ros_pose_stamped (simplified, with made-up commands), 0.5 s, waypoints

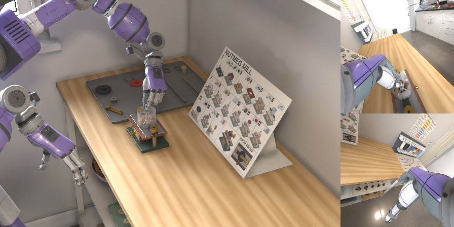R 457 -154 264, 0 0 -100, 100 0 0, 96, tips 15 -12 123, 21 106 124, 4 106 125, -13 107 122. L 449 400 135, -21 -22 -95, -73 68 0, 0, tips 15 -37 125, 16 -56 126, 6 -44 67, -10 -42 59. Base. Camera 1096 -1062 1120, -30 79 -54, 93 36 0
right_pose: {position: {x: 0.4574, y: -0.1543, z: 0.2641}, orientation: {x: 0.707, y: 0.708, z: -0.001, w: 0.001}}
right_gripper: {position: 0.0960}
right_thumb: {thumb_x: 0.0149, thumb_y: -0.0120, thumb_z: 0.1231}
right_index: {index_x: 0.0211, index_y: 0.1057, index_z: 0.1242}
right_middle: {middle_x: 0.0040, middle_y: 0.1063, middle_z: 0.1253}
right_ring: {ring_x: -0.0125, ring_y: 0.1067, ring_z: 0.1216}
left_pose: {position: {x: 0.4489, y: 0.4000, z: 0.1353}, orientation: {x: 0.394, y: -0.906, z: 0.061, w: 0.143}}
left_gripper: {position: 0.0000}
left_thumb: {thumb_x: 0.0148, thumb_y: -0.0370, thumb_z: 0.1249}
left_index: {index_x: 0.0160, index_y: -0.0556, index_z: 0.1262}
left_middle: {middle_x: 0.0065, middle_y: -0.0444, middle_z: 0.0665}
left_ring: {ring_x: -0.0098, ring_y: -0.0416, ring_z: 0.0587}
base: {forward: 0.0000, left: 0.0000, turn_left: 0.000}

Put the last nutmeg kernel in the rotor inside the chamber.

right_pose: {position: {x: 0.4577, y: -0.1542, z: 0.2640}, orientation: {x: 0.707, y: 0.708, z: -0.001, w: 0.001}}
left_pose: {position: {x: 0.4489, y: 0.3998, z: 0.1353}, orientation: {x: 0.383, y: -0.910, z: 0.059, w: 0.144}}
left_gripper: {position: 0.0065}
left_thumb: {thumb_x: 0.0147, thumb_y: -0.0301, thumb_z: 0.1245}
left_index: {index_x: 0.0149, index_y: -0.0629, index_z: 0.1259}
left_middle: {middle_x: 0.0064, middle_y: -0.0439, middle_z: 0.0668}
left_ring: {ring_x: -0.0098, ring_y: -0.0411, ring_z: 0.0602}
base: {forward: 0.0000, left: 0.0003, turn_left: 0.000}
